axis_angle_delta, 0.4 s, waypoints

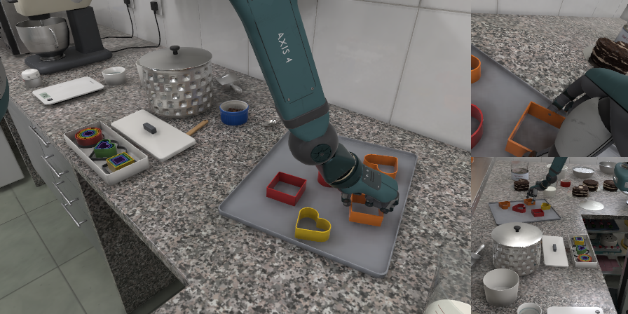R 670 -227 38, 30 25 -92, 64 -77 0, 37, tips 16 11 124, 15 81 125, 6 44 68. Base. Camera 190 -519 498, 43 71 -56, 84 -53 -3

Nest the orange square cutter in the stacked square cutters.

position: -2.5 3.2 4.1; rotation: -0.13 0.10 0.99 2.2; gripper: 2.2; thumb: -0.1 0.4 0.0; index: 0.0 -0.4 0.0; middle: 0.0 0.0 0.1
